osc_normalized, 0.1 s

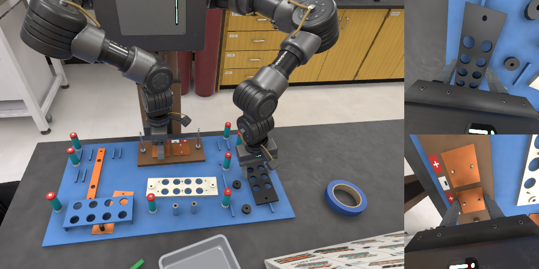R 408 -6 32, 0 -1 -100, 100 -2 0, 57. L 539 289 31, 1 22 -98, -1 -98 -22, 66. Base. Camera 1005 12 662, -71 14 -69, 15 99 5

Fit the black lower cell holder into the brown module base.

[-0.002, 0.005, 0.004, 0.000, 0.000, 0.000, -0.25, 0.000, 0.000, 0.000, 0.000, 0.000, 0.000, -0.01, 0.000, 0.000, 0.000]
